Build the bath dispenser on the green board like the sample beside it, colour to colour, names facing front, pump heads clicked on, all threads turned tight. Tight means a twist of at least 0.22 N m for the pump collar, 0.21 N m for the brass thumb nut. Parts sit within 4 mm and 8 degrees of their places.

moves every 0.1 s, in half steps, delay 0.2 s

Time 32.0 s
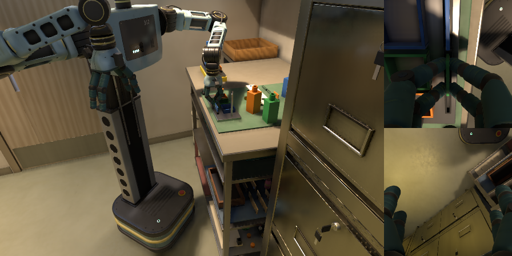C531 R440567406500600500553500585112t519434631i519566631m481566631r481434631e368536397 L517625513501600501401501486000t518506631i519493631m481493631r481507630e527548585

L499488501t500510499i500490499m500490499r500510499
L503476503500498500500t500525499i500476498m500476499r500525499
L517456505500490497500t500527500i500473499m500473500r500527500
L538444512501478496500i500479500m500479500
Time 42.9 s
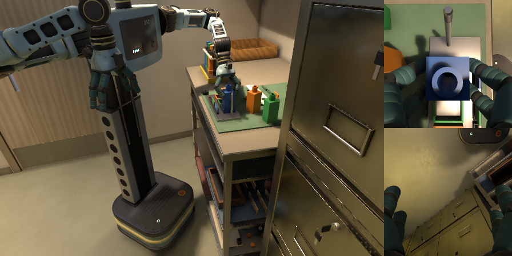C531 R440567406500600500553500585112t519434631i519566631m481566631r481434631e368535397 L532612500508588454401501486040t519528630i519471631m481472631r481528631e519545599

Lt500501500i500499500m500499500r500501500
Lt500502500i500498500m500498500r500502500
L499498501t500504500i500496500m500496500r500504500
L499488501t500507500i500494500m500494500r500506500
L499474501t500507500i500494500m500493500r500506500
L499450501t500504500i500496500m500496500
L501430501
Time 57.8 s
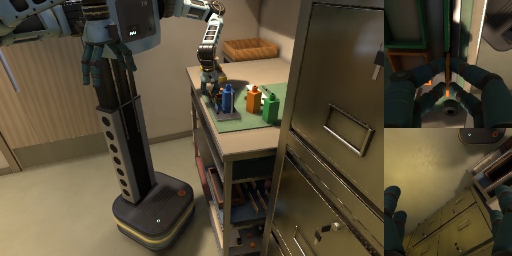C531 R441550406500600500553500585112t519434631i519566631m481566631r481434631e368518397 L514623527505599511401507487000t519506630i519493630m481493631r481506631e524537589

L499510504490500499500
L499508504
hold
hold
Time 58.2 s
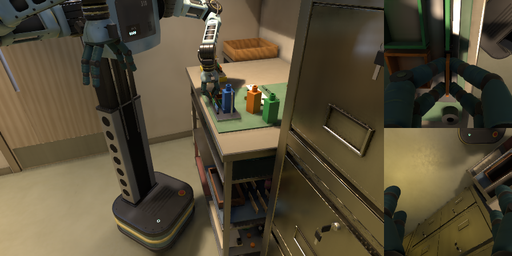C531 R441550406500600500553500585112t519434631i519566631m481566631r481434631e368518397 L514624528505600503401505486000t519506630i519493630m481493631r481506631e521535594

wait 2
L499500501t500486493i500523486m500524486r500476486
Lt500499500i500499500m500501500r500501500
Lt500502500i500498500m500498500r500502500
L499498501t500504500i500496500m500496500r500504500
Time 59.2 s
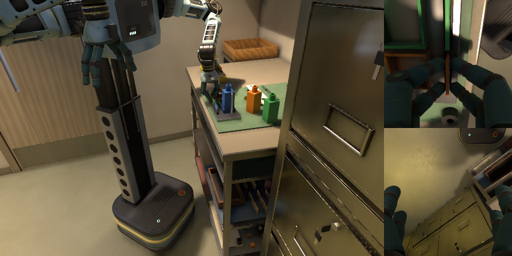C531 R441550406500600500553500585112t519434631i519566631m481566631r481434631e368518397 L514625528505600503401505486007t519511631i519488631m481489631r481511631e521536594

L536404480499488501500r500511500
L553392468499482501500
L576394453499476501500
L594402443497474503500e529470461
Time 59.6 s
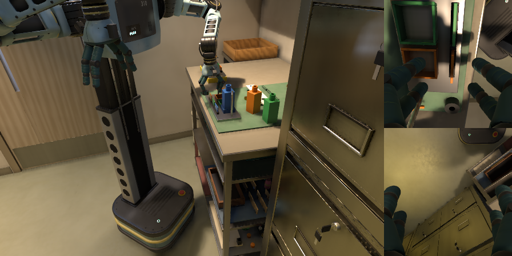C531 R441550406500600500553500585112t519434631i519566631m481566631r481434631e368518397 L518612526504600502402505482058t519537631i519464631m481464631r481537631e520531596

L609418433497472503500
L620434427497472503500
L625456423499470501500
L626476424499472501500
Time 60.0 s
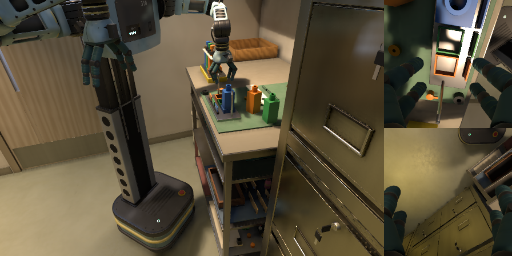C531 R441550406500600500553500585112t519434631i519566631m481566631r481434631e368518397 L531598518503600502405503469059t519538631i519463631m481463631r481538631e524527592

L615500430497474500500
L599518440497478500500
L570528456497484500500
L545526474499490499500
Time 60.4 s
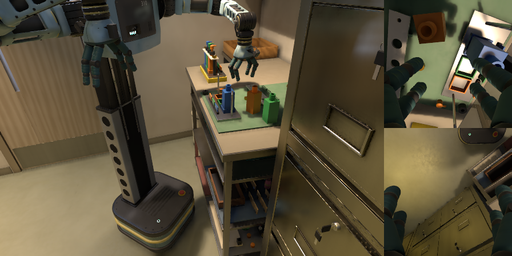C531 R441550405500600500553500585112t519434631i519566631m481566631r481434631e368518397 L552593505500600501411501454059t519538631i519463631m481463631r481538631e530527578

L521518490
hold
hold
hold
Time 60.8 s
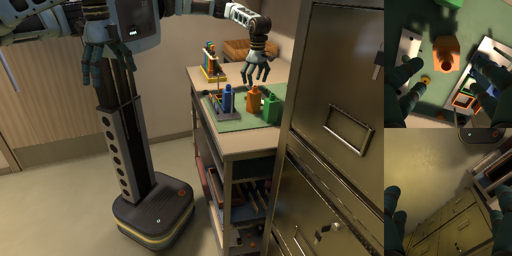C531 R441550405500600500553500585112t519434631i519566631m481566631r481434631e368518397 L561597499499600501415500448059t519538631i519463631m481463631r481538631e532529569

hold
L499510501499498499500
L499520501
L500540503
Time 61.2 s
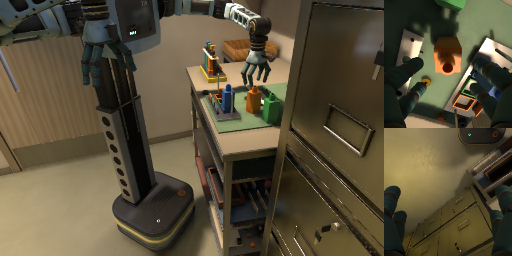C531 R441550406500600500553500585112t519434631i519566631m481566631r481434631e368518397 L562597499500600500415500448059t519538631i519463631m481463631r481538631e532529569

L500556503500498500500
L500568503
L499570501
L499558501
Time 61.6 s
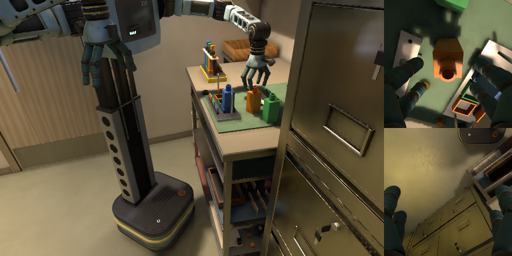C531 R441550406500600500553500585112t519434631i519566631m481566631r481434631e368518397 L562604499500600500415500447059t519538631i519463631m481463631r481538631e532533568

L497544503
L497524503
hold
L499502501
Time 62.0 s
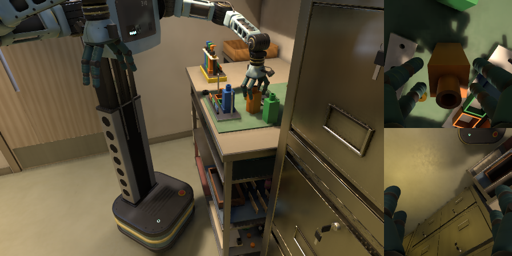C531 R441550405500600500553500585112t519434631i519566631m481566631r481434631e368518397 L562613499500600500416500446059t519538631i519463631m481463631r481538631e532536566

hold
hold
Lt500495500i500505500m500505500r500495500
hold
Lt500495500m500505500r500495500
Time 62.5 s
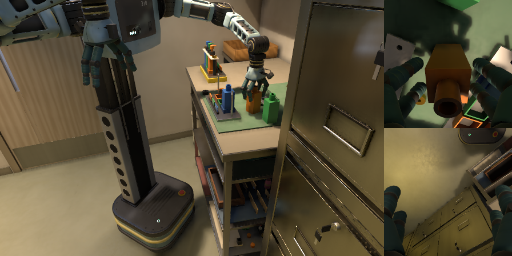C531 R441550405500600500553500585112t519434631i519566631m481566631r481434631e368518397 L562615499500600500416500446059t519538631i519463631m481463631r481538631e531536566

Lt500495500i500505500m500505500r500495500
Lt500495500i500505500m500505500r500495500
Lt500495500m500505500r500495500
Lt500495500i500504500m500505500r500495500
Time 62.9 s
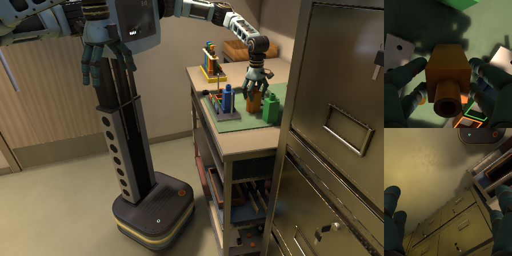C531 R441550406500600500553500585112t519434631i519566631m481566631r481434631e368518397 L562615499500600500416500446047t519531631i519468631m481468631r481532631e531536566

Lt500499500i500501500m500502500r500499500
Lt500491498i500515497m500515496r500486497
Lt500482494i500528491m500529490r500472491
Lt500476491i500536485m500537484r500464485
L497492503
L494482506500502500500
L479464519501508501500t500478493e500476525
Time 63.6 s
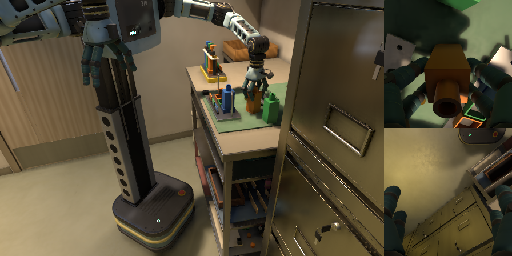C531 R441550405500600500553500585112t519434631i519566631m481566631r481434631e368518397 L562615499500600500416500446040t519527630i519471631m481472631r481528631e531536566

L458448537501516504500
L428444566503526506500
L402446589503534508500
L383456609504542510500
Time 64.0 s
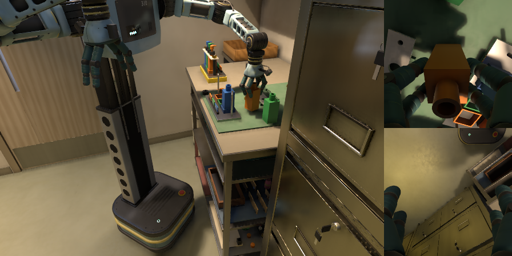C531 R441550405500600500553500585112t519434631i519566631m481566631r481434631e368518397 L559610502500600501414500450039t519527630i519471631m481472631r481527631e531533570

L376466614506544511500
L384482605506540511500
L404496588506534511500
L433510561504524510500
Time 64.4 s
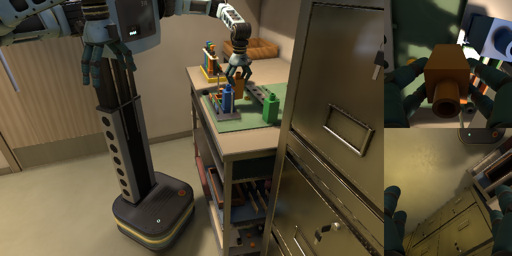C531 R441550406500600500553500585112t519434631i519566631m481566631r481434631e368518397 L542602517497600503405498469039t519527630i519471631m481472631r481527631e526529588

L461518535
L482516516501506504500
hold
hold
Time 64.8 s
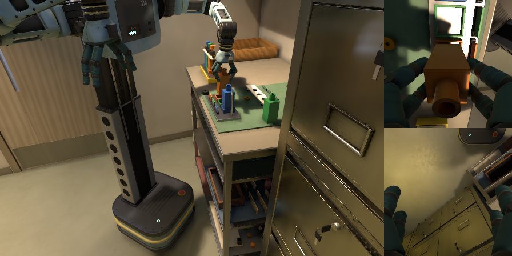C531 R441550406500600500553500585112t519434631i519566631m481566631r481434631e368518397 L530603529493600506402494484039t519527630i519471631m481472631r481527631e520527598

hold
hold
L499500501500502500500
L499504501501504499500
L497508500
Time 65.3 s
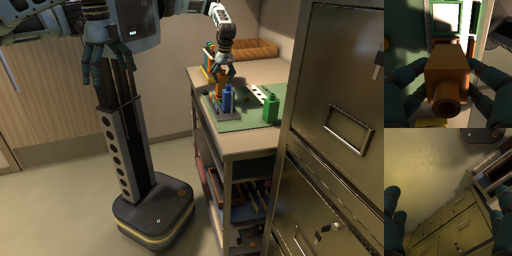C531 R441550406500600500553500585112t519434631i519566631m481566631r481434631e368518397 L529604529492599506401493485039t519527630i519471631m481472631r481527631e519528598

L497512500
L497512500499502499500
L500510500
L506506497
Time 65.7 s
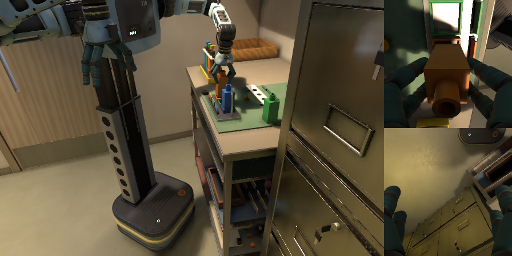C531 R441550406500600500553500585112t519434631i519566631m481566631r481434631e368518397 L529605529492599507401493486039t519527630i519471631m481472631r481527631e520528598

L506504497499500499500
L501504499497500494500
L496506504496500493500
L490508507493500490500
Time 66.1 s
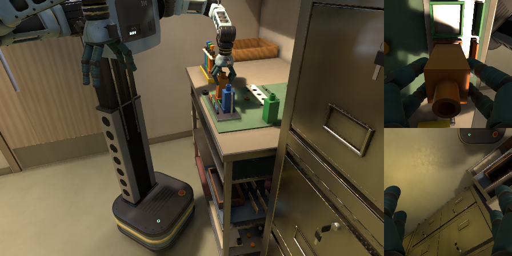C531 R441550406500600500553500585112t519434631i519566631m481566631r481434631e368518397 L529607529493600506401494487039t519527630i519471631m481472631r481527631e520529597

L489508509493500490500
L489510509491500489500
L490510507
L493512504494500494500
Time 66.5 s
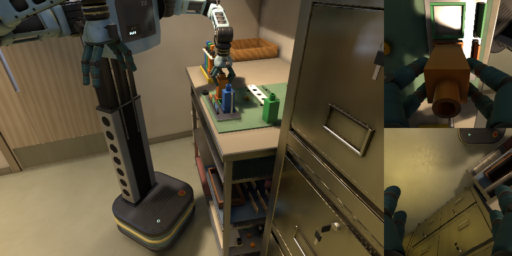C531 R441550406500600500553500585112t519434631i519566631m481566631r481434631e368518397 L529608529497600503401498487039t519527630i519471631m481472631r481527631e518529599

L496512504
L497514503
L499512501
hold
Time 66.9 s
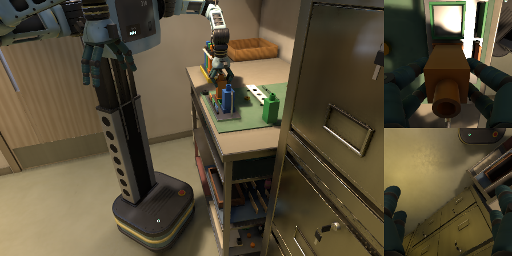C531 R441550406500600500553500585112t519434631i519566631m481566631r481434631e368518397 L528610530501600500401501487039t519527630i519471631m481472631r481527631e517529601

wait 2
Lt500481494i500533487m500533487r500469488
Lt500491498i500515496m500516496r500485496
L499500501t500501500i500499500m500499500r500501500
L499498501t500502500i500497500m500497500r500503500
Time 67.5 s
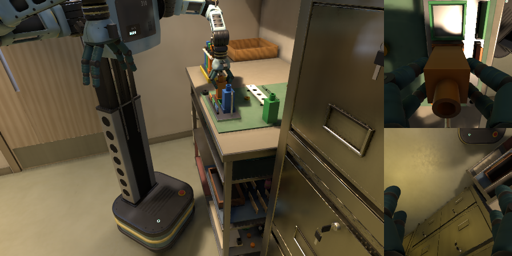C531 R441550406500600500553500585112t519434631i519566631m481566631r481434631e368518397 L528612530501600500401501487040t519527630i519471631m481471631r481528631e517529601

L499490501t500504500i500496500m500496500r500504500
L497474503t500509500i500492500m500492500r500509500
L499448501t500509500i500492500m500492500
L500426500t500506500i500495500m500495500r500506500
L510416487t500502501r500502500
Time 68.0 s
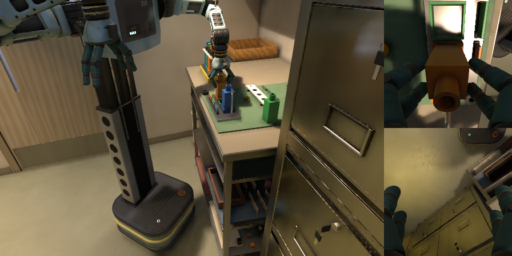C531 R441550406500600500553500585112t519434631i519566631m481566631r481434631e368518397 L528609530501600500401501487052t519534630i519465631m481466631r481534631e517529601

L525420471499498499500
L550440443494496500500e536490457
L574462415490494499500
L593484392489494497500
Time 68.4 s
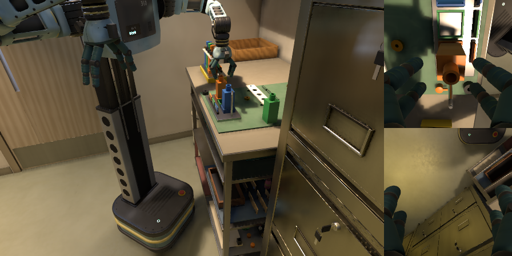C531 R440550406500600500553500585112t519434631i519566631m481566631r481434631e368518397 L530596527502600499401502487060t519538631i519462631m481463631r481537631e516526602

L604496381486494497500
L608500374486492497500
L610502372484492496500
L610502372484492496500
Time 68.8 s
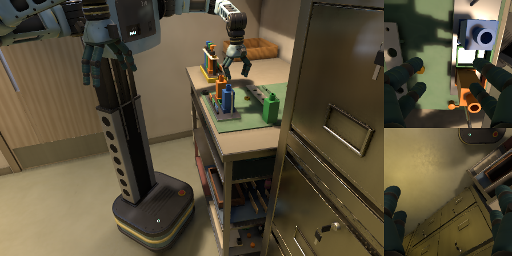C531 R441550405500600500553500585112t519434631i519566631m481566631r481434631e368518397 L545594510502600493401501483059t519538631i519462631m481463631r481537631e525526590

L608504374483492495500e529514372
L600506385484494496500e519508377
L587510401486494495500e509510387
L564512428
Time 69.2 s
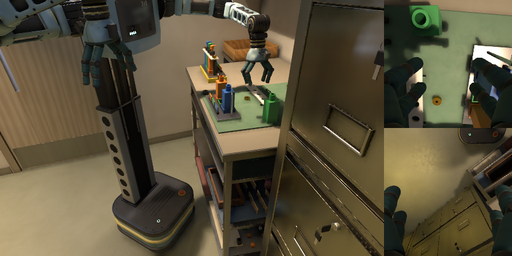C531 R441550406500600500553500585112t519434631i519566631m481566631r481434631e368518397 L564594489503599485402500478059t519538631i519462631m481463631r481537631e532529570

L539512454493496496500
L519510480
hold
L501502501
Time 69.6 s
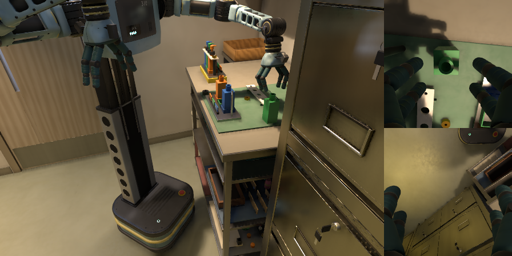C531 R441550405500600500553500585112t519434631i519566631m481566631r481434631e368518397 L574596476504598481403499476059t519538631i519462631m481463631r481537631e533530554

hold
hold
L497510503499502499500
L497522503
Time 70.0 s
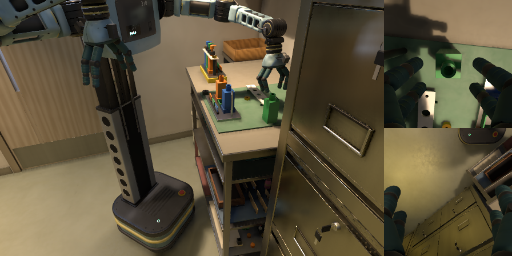C531 R441550406500600500553500585112t519434631i519566631m481566631r481434631e368518397 L575596476505598480403500476059t519538631i519462631m481463631r481537631e533531552

L496544504
L499560504500502500500
L499572504
L499574504
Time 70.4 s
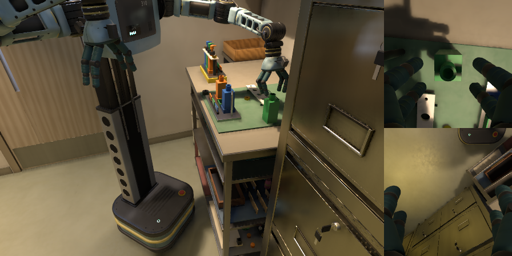C531 R441550405500600500553500585112t519434631i519566631m481566631r481434631e368518397 L575601476505598480403500477059t519538631i519462631m481463631r481537631e533532552

L497562503
L497546503
L497526503
hold
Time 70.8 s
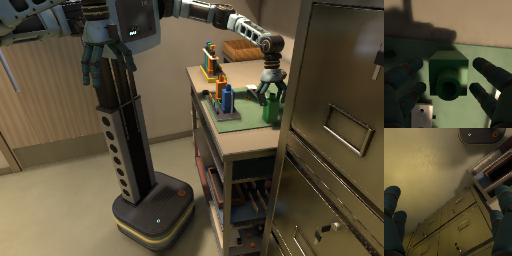C531 R441550405500600500553500585112t519434631i519566631m481566631r481434631e368518397 L575612476505598480403500477059t519538631i519462631m481463631r481537631e531538550

hold
hold
Lt500495500i500505500m500505500r500495500
hold
Lt500495500i500505500m500505500r500495500
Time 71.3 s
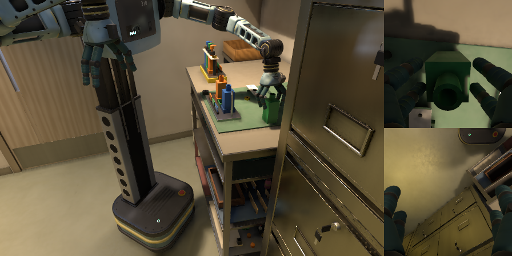C531 R441550405500600500553500585112t519434631i519566631m481566631r481434631e368518397 L574615476505598480403500477059t519538631i519462631m481463631r481537631e531539549

L499498501t500495500i500505500m500505500r500495500
Lt500495500i500505500m500505500r500495500
Lt500494500i500505500m500505500r500495500
Lt500494500i500505500m500505500r500495500
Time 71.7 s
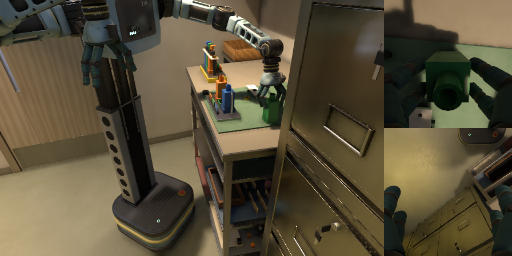C531 R441550405500600500553500585112t519434631i519566631m481566631r481434631e368518397 L575615476505598480403500477046t519530631i519468631m481469631r481531631e531539549

Lt500496499i500506499m500506499r500494499
Lt500487496i500520495m500520494r500481495
Lt500479492i500533488m500533487r500469488
Lt500476491i500536485m500537484r500465485
L499492501m500536485r500466486
L497484503t500478492i500536485
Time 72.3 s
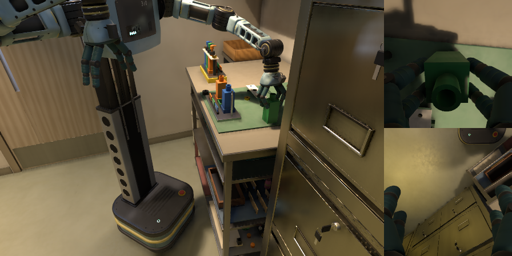C531 R441550405500600500553500585112t519434631i519566631m481566631r481434631e368518397 L575615476505598480403500477040t519527631i519471631m481471631r481528631e531539549

L492460509
L485432516499502501500
L475398526
L464374535496504501500
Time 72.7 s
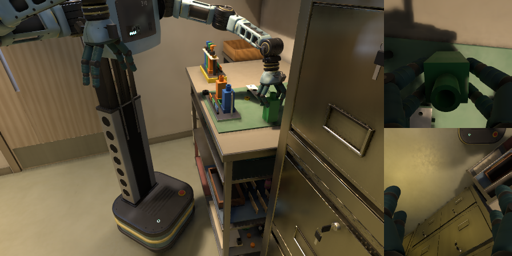C531 R441550405500600500553500585112t519434631i519566631m481566631r481434631e368518397 L574613476505598480403500477039t519526630i519471631m481471631r481527630e531538550

L455360543494504503500
L446360550496504504500
L435378562496504504500
L421404573497506506500
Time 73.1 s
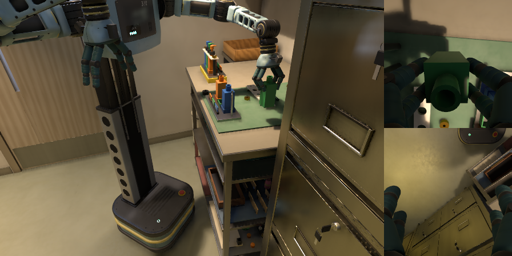C531 R441550405500600500553500585112t519434631i519566631m481566631r481434631e368518397 L569594481505597478402500479039t519526630i519471631m481471631r481527630e533530561

L405438589497506506500
L391464601497506506500
L383484609496504504500
L380496610496504504500
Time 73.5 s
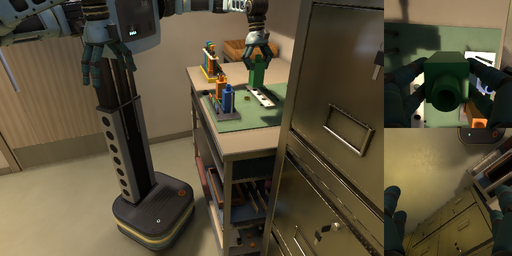C531 R441550405500600500553500585112t519434631i519566631m481566631r481434631e368518397 L558577491502597475402498482039t519526630i519471631m481471631r481527630e530524578

L390518599497504506500
L408544584497504506500
L436582558497504506500
L461612535
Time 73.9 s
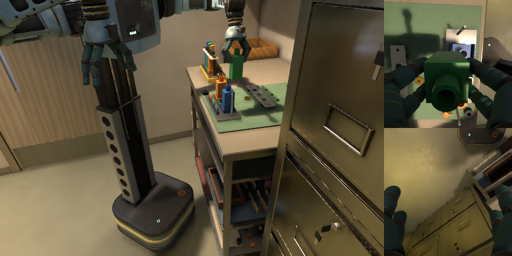C531 R441550406500600500553500585112t519434631i519566631m481566631r481434631e368518397 L539576509501596472401496484039t519526630i519471631m481471631r481527630e520523598

L482624516
L493616507500502503500
L496588504
L494558503
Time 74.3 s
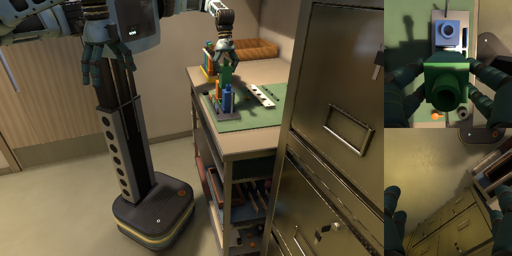C531 R441550406500600500553500585112t519434631i519566631m481566631r481434631e368518397 L531591516498596471401494485039t519526630i519471631m481471631r481527630e514525605

L496530504
hold
L499502501
hold
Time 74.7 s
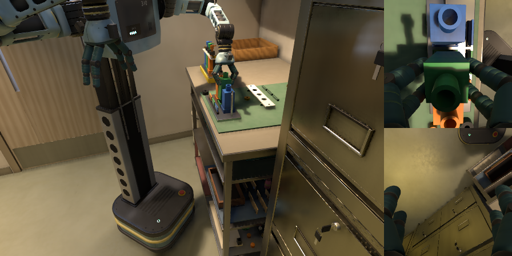C531 R441550406500600500553500585112t519434631i519566631m481566631r481434631e368518397 L530604516497596471401493486039t519526630i519471631m481471631r481527630e515528603

hold
L500500500
L499504499500502497500
L500508497
L499512499
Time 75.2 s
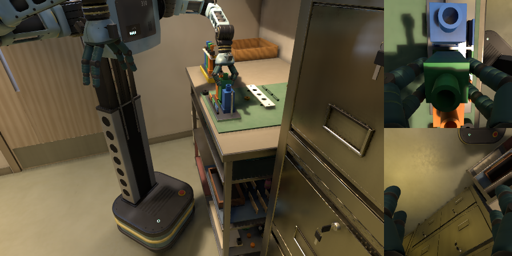C531 R441550406500600500553500585112t519434631i519566631m481566631r481434631e368518397 L530604516497596471401493486039t519526630i519471631m481471631r481527630e515528603

L499514501
L500510506501500499500
L504506510
L504502507501500499500
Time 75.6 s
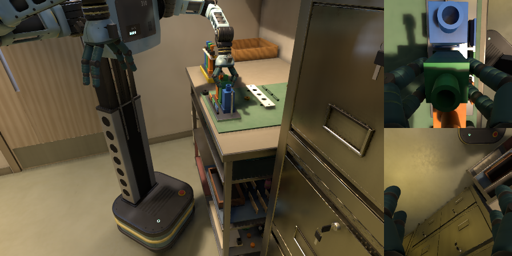C531 R441550406500600500553500585112t519434631i519566631m481566631r481434631e368518397 L531607516498596471401494487039t519526630i519471631m481471631r481527630e516529602

L501504504503500497500e506496494
L497506497506500494500
L493506493510500493500
L491508492511500491500
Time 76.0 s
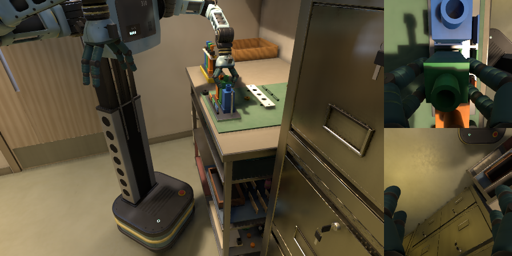C531 R441550406500600500553500585112t519434631i519566631m481566631r481434631e368518397 L531607517499596473401495487039t519526630i519471631m481472631r481527630e516529602

L491508492511500491500
L493510493507500493500
L494510497504500496500
L496512499
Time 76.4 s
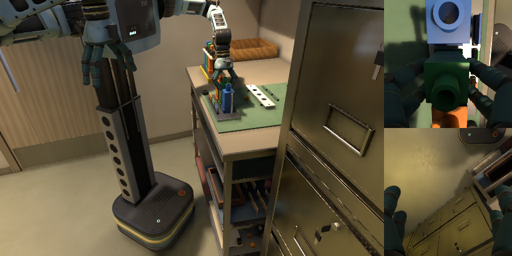C531 R441550405500600500553500585112t519434631i519566631m481566631r481434631e368518397 L530609515503598479401500487039t519526630i519471631m481472631r481527630e518530599

L497514500
L497514500
hold
hold
